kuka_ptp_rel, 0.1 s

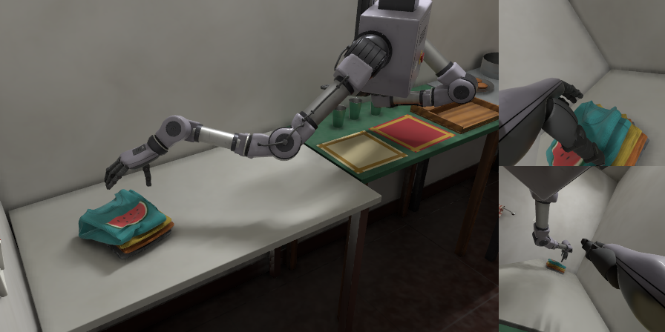R joints -58 -2 137 -89 60 89, 166 -25 966, 30 70 -65, 47 49 74, 29, tips 55 104 74, 30 143 97, 5 154 102, -20 144 98, -44 122 85. L joints 30 41 66 8 -55 34, 590 696 948, 20 19 -96, -70 -66 -28, 96, tips 18 11 123, 26 -106 124, 5 -107 125, -16 -107 121, -40 -106 101. Torso joints 428. Base. Camera -250 1569 1703, 38 -76 -52, -90 -44 -2

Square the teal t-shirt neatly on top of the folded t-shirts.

R: PTP_REL {A1 0.03, A2 0.06, A3 0.00, A4 0.02, A5 -0.05, A6 0.03}
R: GRIP(28.9)
L: PTP_REL {A1 0.13, A2 -0.29, A3 -0.01, A4 -0.72, A5 -0.30, A6 0.56}
L: GRIP(95.3)
L: SET_thumb({thumb_x -0.2, thumb_y -8.7, thumb_z 1.3})
L: SET_index({index_x -1.5, index_y 7.5, index_z 2.0})
L: SET_middle({middle_x 0.0, middle_y 2.7, middle_z 0.0})
L: SET_ring({ring_x 0.3, ring_y 2.2, ring_z -0.1})
L: SET_little({little_x 0.3, little_y 2.4, little_z 1.0})
